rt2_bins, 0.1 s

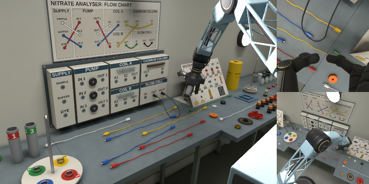R 730 -409 111, 15 9 -98, 39 -92 -3, 16, tips 0 -21 158, 30 125 157, 0 19 160, -30 125 157. Base. Camera 13 701 652, 67 -65 -37, -68 -73 3

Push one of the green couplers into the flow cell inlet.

0 127 125 127 132 133 99 228 128 128 128 128 128 128 128 128 128 128 128 128 128 128 128
